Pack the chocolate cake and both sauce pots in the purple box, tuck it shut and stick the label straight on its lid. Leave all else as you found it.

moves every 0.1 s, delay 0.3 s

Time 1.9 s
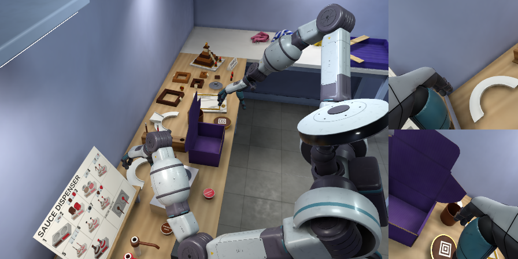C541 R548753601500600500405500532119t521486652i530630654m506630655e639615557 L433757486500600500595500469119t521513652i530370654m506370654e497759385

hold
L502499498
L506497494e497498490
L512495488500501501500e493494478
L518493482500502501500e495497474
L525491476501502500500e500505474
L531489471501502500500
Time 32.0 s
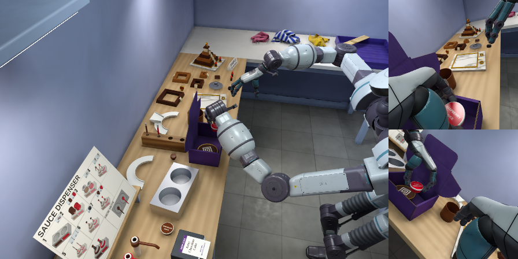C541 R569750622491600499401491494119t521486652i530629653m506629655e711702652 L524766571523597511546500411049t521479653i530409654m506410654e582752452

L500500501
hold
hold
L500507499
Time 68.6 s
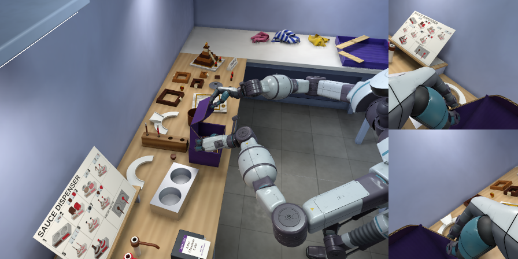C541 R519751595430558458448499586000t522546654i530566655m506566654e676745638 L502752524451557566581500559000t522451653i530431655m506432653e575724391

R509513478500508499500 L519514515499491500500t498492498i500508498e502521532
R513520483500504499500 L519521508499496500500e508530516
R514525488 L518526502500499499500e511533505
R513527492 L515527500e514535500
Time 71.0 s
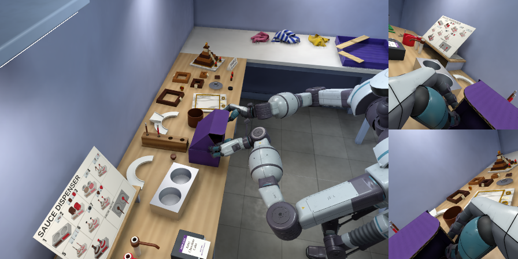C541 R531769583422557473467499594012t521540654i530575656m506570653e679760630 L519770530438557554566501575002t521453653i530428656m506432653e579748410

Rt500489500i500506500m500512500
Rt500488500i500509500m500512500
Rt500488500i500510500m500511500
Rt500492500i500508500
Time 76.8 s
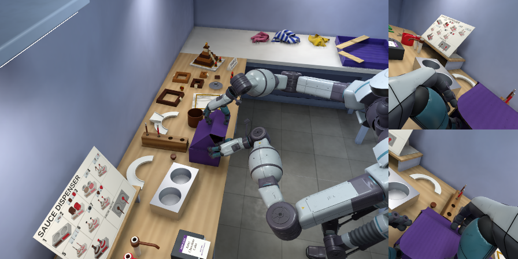C541 R524747556508600499402508519063t522516653i530600654m506600655e631727622 L519770530439558554567500574023t521464653i530420655m505420654e579748409

L518483483e500493484
Rm500500499 L523478477e500490478
Rt500500501 L523476470498502500500e501488471
R500501500500501501500m499501500 L519479463495503501500e503486463
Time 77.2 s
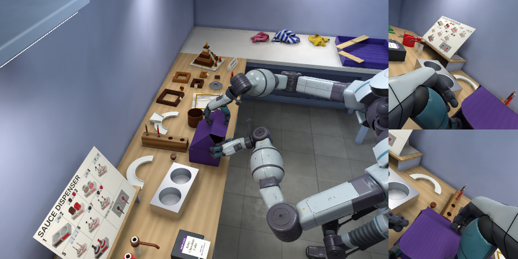C541 R524747556508600499402508519064t521516653i530600655m506600655e631727622 L522768528439558554567500574023t521464653i530420655m505420654e579748407

R501503501501501504500t500499501i500501500 L508486455492506502500e507481452
R502505502502502507500 L497494450489508502500e511476442
R503510503503503511500 L491498446487509503500e516473437
R502512503503503514500 L490499445486510503500e521471438
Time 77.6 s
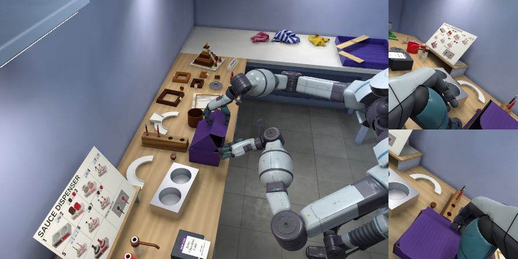C541 R524748556507600499402507519064t521516653i529600655m506600654e631728622 L531758515440559554568503573023t521464653i530420655m505420654e580743395

R500515503503501513500i500499500 L490499445486510503500e526471438
R498515502502500510500 L490500445486510503500e531472441
R494515502501500506500 L489500445486510503500e534472444
R491515503t499501500 L489500445486510503500e537473448
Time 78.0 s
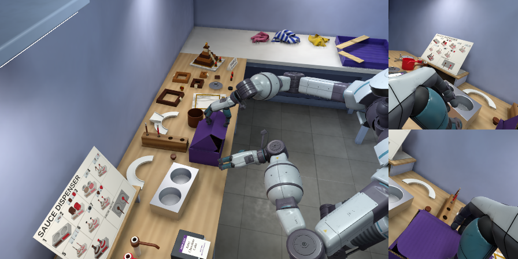C541 R524751557492600502403492523066t522515653i529601655m506601654e637731625 L529757493444566550577519561023t521464653i530420655m505420654e587732369

R490515504500500499500 L490501446486510503500e540475451
R489513504500500497500t498502500 L489499446487510504500e542475456
R491510503499500497500 L490500446487510504500e543476460
R493507502499500498500t498503499 L490500445486510503500
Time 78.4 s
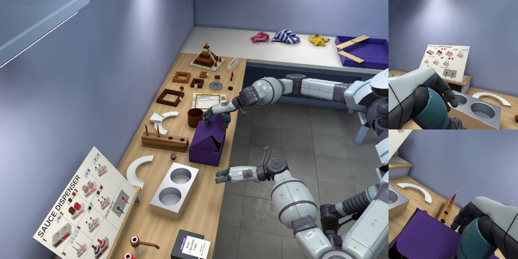C541 R522757558483598504404482523066t522514654i529600655m506601654e641735626 L526757468448574543584534543023t521464653i530420655m505420654e602720345

R496505502500500499500t499502500 L490500446486510503500
Rt500505500i500497500m500498500 L489499446487510503500
Rt501506500i500496500 L489500446487510503500
Rt501507500 L489501446487509504500
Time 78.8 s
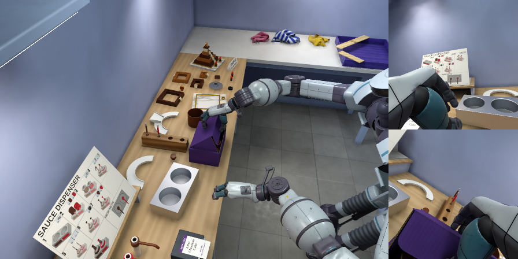C541 R519760559487599502404486523067t521514653i529600655m506601654e639736624 L522757444450580534587545522023t521464653i530420655m505420654e621710328

Ri500496500m500498500 L490504447487509503500
Rm500498500 L491508448488509503500
L491513450489508503500
Rt500503500i500498500 L491519453491506502500
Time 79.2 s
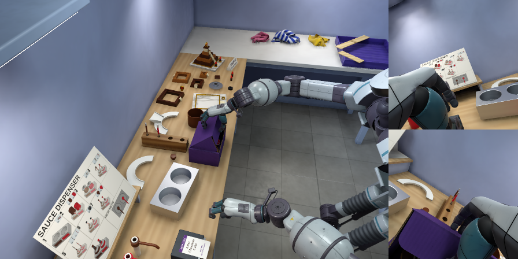C541 R518760559487599503404486523065t522515653i529599655m506600654e639736624 L518757420450583525586551499023t521464653i530420655m505420654e639703318

Rm500499500 L493518464494504501500
Rt500502500i500499500 L495512476496503501500
Rt500501500 L497506489
L499502497499500500500
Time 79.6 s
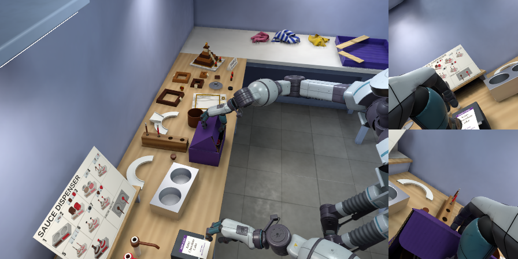C541 R518760559486599503404486523064t522516653i529599655m506600654e639736624 L515763398450585517583553480023t521464653i530420655m505420654e650700314

hold
hold
hold
Rt500501500i500500499
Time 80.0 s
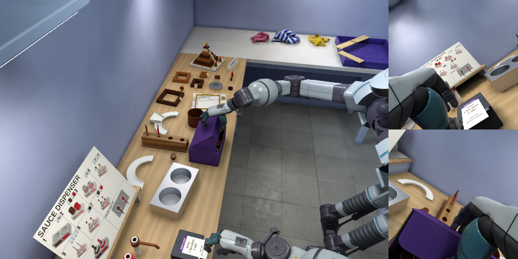C541 R518760559486599503404486523065t522515653i529599655m506600654e639736624 L514766391450585515581552475023t521464653i530420655m505420654e652700313

L499500501
hold
Rt500503500i500499500
Rt500505500i500498501
hold
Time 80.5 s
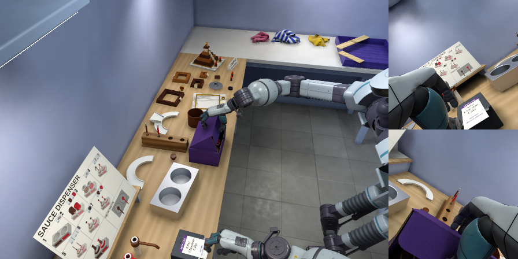C541 R518760559487599503404486523066t522514653i530600654m506600654e639736624 L514766391450585515582552476023t521464653i530420655m505420654e652700313

hold
R502505500501501502500t500504500 L500504501501500503500
R504508499502501506500t500503500 L501507502502500506500
R506511499503500509500t500502500 L502510503502499507500
R507513499503500510500i500499500 L503511503503499509500
R507514499502500510500 L503513504503500510500
R507514499502500507500t500501500 L503515504504500512500
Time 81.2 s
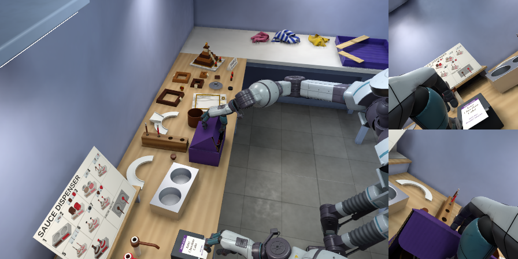C541 R519762559483598504404482523065t522515654i530599655m506600654e640737625 L514767392446583516579556476023t521464653i530420655m505420654e652700313

R507514499501500504500m500499500 L504518505505500515500
R505513500499500496500t500503500e502499502 L504520506505500516500e485512506
R503511501497500488500t500508499i500496499m500497499e492492499 L504520507505500517500
R502508501496500483500i500495499e486490496 L502518506505500517500
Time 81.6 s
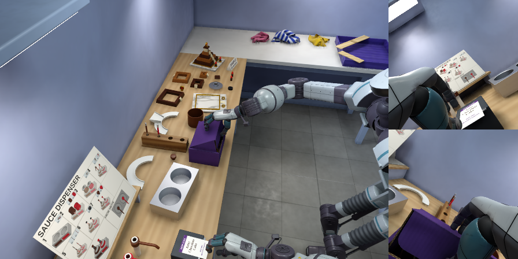C541 R522766558469595507408468522066t522514654i530600655m506601655e647742627 L515772393434573518570568480023t521464653i530420655m505420654e651703314

R502510501495501481500m500496500e483491494 L502522506505500515500
R500509500495501481500t500507500 L496517507504500512500
R500508500495500482500 L489512508502499508500
R499506500496500485500t500504500m500496500 L483507507501499504500
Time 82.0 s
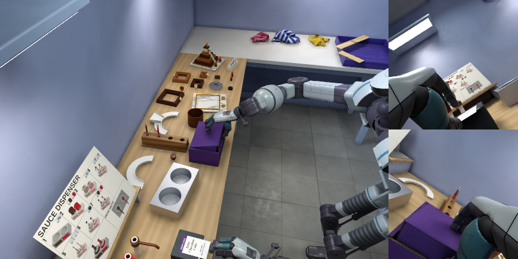C541 R524770558481598505404481522065t522515653i530598654m506602654e645740627 L516779396418553523551585485023t521464653i530420655m505420654e643709317

R499504500497500490500t499495500i500505500m500501500 L483505505
R500502500498500494500 L487502503
R501503500i500506500 L494501502
Rt500498500i500506501
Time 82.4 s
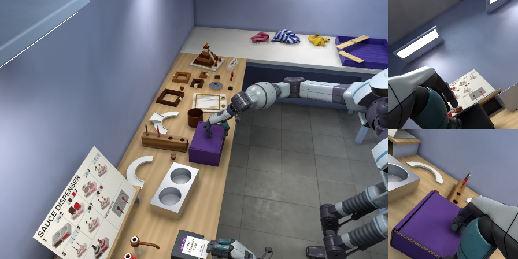C541 R525773558506600499403506523056t522521653i530595654m506599654e638738623 L512784399412541525539591489023t521464653i530420655m505420654e635717322

hold
R499501500500500500500i500505501m500500501
Ri500506501
hold
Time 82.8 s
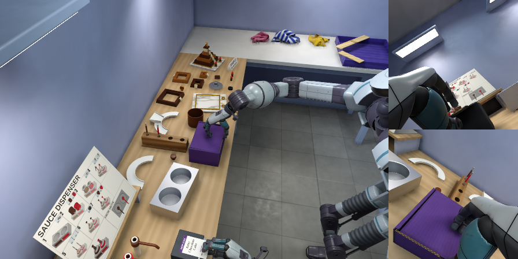C541 R526773558511599498403511523064t521516653i530598654m506601654e636737622 L509785400412541525539591489023t521464653i530420655m505420654e633719323

hold
Ri501505500
hold
R499503501 L502500500
R499504501
L500501500
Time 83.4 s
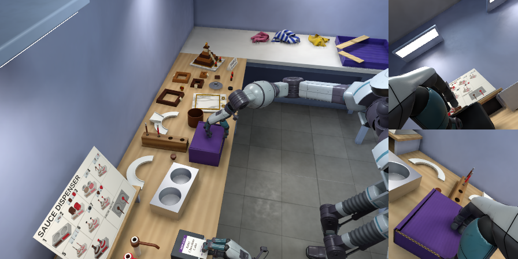C541 R526772558511599497403511523065t521516653i530601655m506601655e636737622 L509785400412541525539591489023t521464653i530420655m505420654e633718323

R499505501m500500499 L497502500
Rm500499499 L495502501
Ri500504500 L495501501
hold
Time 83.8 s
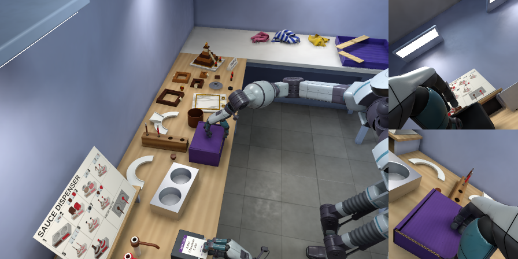C541 R526772558510599497403511523065t521516653i530601655m506601655e637737622 L509785400412541525539591489023t521464653i530420655m505420654e633718323

hold
Ri499504500
hold
Lt500495500i500504500m500503500
Lt500494500i500506500m500505500
R499504501 Lt500494500i500506500
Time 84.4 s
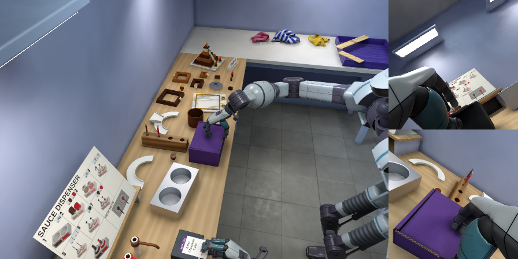C541 R525772558510599497403510523065t521516653i530601655m506600654e637737622 L508785400412541525539591489023t521464653i530420655m505420654e632719323

Lt500495500i500506500m500505500
Lt500495500i500506500m500505500
Lt500495500i500506500m500505500
Ri500504500 Lt500495500i500507500m500505500
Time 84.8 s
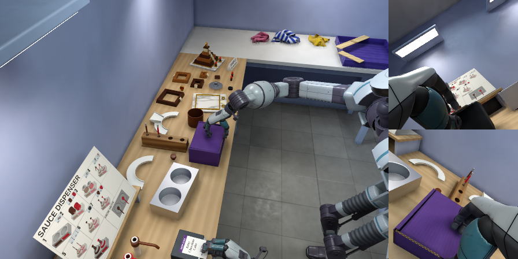C541 R525772558510599497403510522065t521516653i530600654m506600654e637737622 L508785400412541525539591489012t522458653i530426655m506425654e632719323

Lt500495500i500502499m500505500
Lt500495500m500505500
Lt500497499i500506499m500501500
R499501501 L500500501t500493497i500509498m501502498
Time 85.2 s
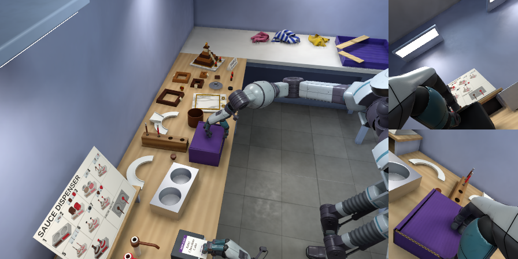C541 R525772558510599497403510522065t521516653i530601654m506600654e637737622 L508785400412541525539591489002t522453654i530431656m505430655e632719323

R499496501 L501498500t501488495i499511496m501503497
R498488502500499499500 L505493499t501486495i499510496
R497481503500496499500i500499500 L510486498
R496480506499491500500i500497500 L515476496t501489496
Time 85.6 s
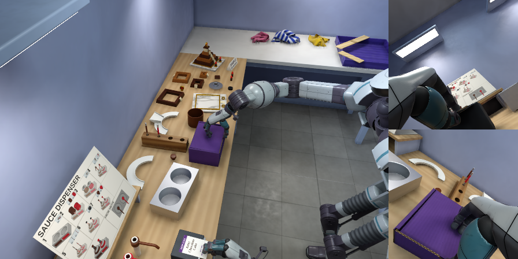C541 R525772558511599497403511523065t521516653i530602654m506600654e637737622 L508784400412541525539591489000t521453654i530433656m506432654e633719323

R495484509498486500500 L517465494m500503499
R493490513498484499500i500498500 L515461499
R491494514498483499500 L513461506t502490497
R490495514498482499500i500499500 L509464518
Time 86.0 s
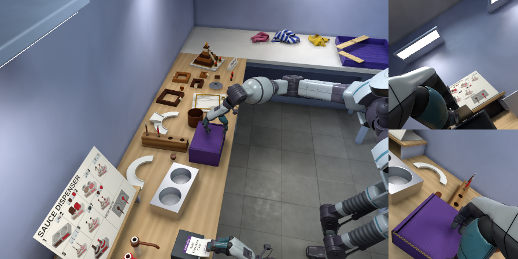C541 R524765560512599498402512513065t521516653i530602654m506600654e636734623 L512776398412541524539591489000t521450653i529435655m506432654e637715320

R490494514498482499500 L506468531
R490493513498482499500e496491500 L504474542
R491494513498482499500 L504480549
R491493514498482499500 L503488553e471510514
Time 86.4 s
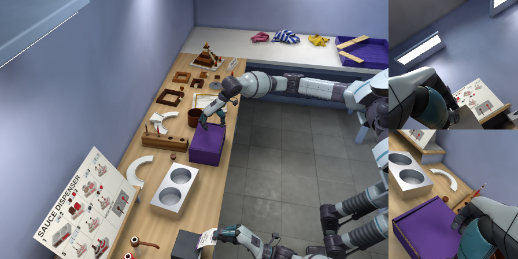C541 R520762565514599498402514486065t521516653i530601654m506600654e636732624 L517760404412541524540591489000t521450653i529435655m506432654e645708316

R491494513498482499500 L503496554e466514518
R490494512498481499500 L503499555500500501500e464518522
R490494513498481499500 L504501556e463520525
R491493513498482499500 L504500556e462519528
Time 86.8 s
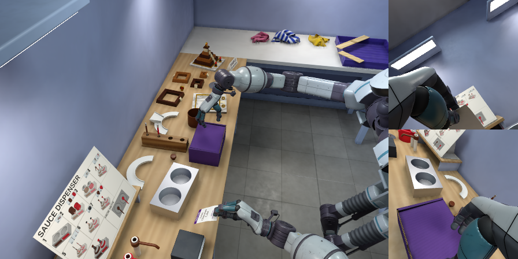C541 R516759571517599499410515459065t521516653i530601654m506600654e633728623 L519752425412541524539591489000t521450653i529435655m506432654e637711319

R492495513498482499500 L504500555e463521531
R491493513498482499500 L504499555e464521534
R491494512499483499500 L504501556e464521538
R493495510499485499500 L504501556500499500500e464520541
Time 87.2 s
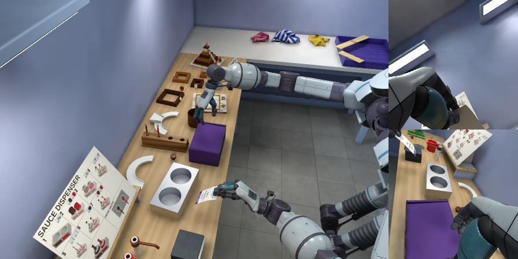C541 R512756577518598501425514435065t521516653i530601654m506600654e627726619 L520753449412540524539591489000t521450653i529435655m506432654e621719330

R495497507499489499500 L504500555e466520543
R497498504500493499500 L504500555e468519545
L504500556e470518547
L504500556e472516551
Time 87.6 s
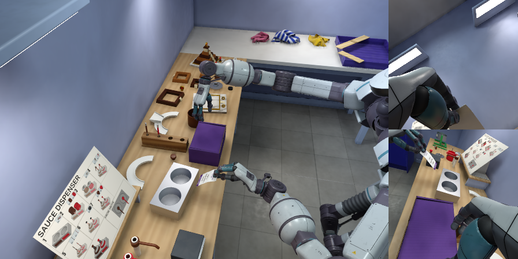C541 R508753581519598502444513418065t521516653i530601654m506600654e619721613 L521753474412540523539591490000t521450653i529435655m506432654e605728345

L504500555e476516551
L504500555500499500500e478516552
L504500555e480515554
L504500556e483512554
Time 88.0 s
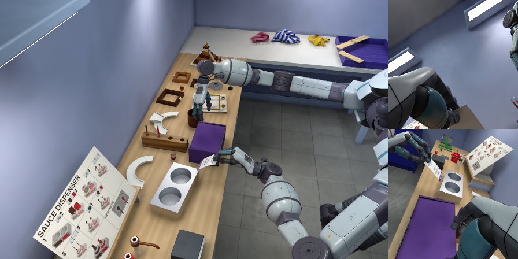C541 R508753582519598503447513416065t521516653i530601654m506600654e616720610 L522753498411540523539592489000t521450653i529435655m506432654e591735366

L504500556e486511555
L505500555e489510555
L505500555e492509555
L504499555500500500500e494507555
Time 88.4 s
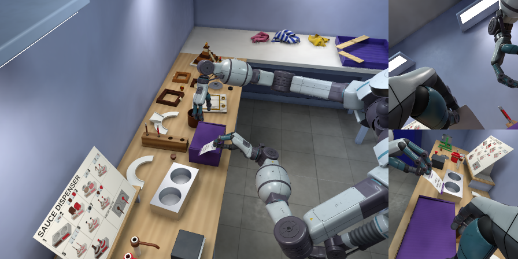C541 R508753582519598503447513416065t521516653i530601654m506600654e616720610 L522753522411540522539591490000t521450653i529435655m506432654e582742389

L504500554e497506555
L504501546e499504547
L503500534500500500500e500502534
L501500519e501501520
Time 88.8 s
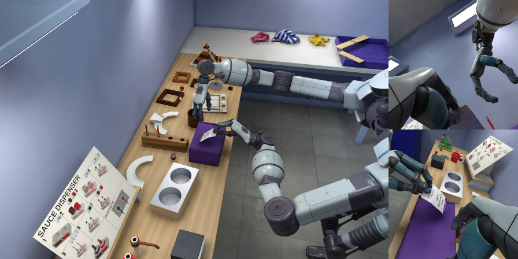C541 R508753582519598503447513416065t521516653i530601654m506600654e616720610 L524753546411540522539591490000t521450653i529435655m506432654e577746413

L500499507
hold
hold
R500500501
